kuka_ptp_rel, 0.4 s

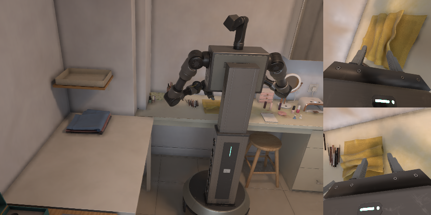R joints 29 34 -46 120 -67 -64 119, 490 -168 151, 58 21 -79, 15 -98 -14, 57. L joints 14 26 -52 122 -17 -64 -8, 434 44 140, 58 -44 -69, -80 -15 -58, 57. Torso joints 839. Base. Camera -1608 466 1062, 89 1 -46, 2 -100 3

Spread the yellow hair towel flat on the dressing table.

R: PTP_REL {A1 10.25, A2 0.96, A3 -11.53, A4 -0.23, A5 -7.70, A6 8.29, A7 2.86}
L: PTP_REL {A1 6.66, A2 0.32, A3 3.20, A4 -0.61, A5 -31.80, A6 3.93, A7 30.95}
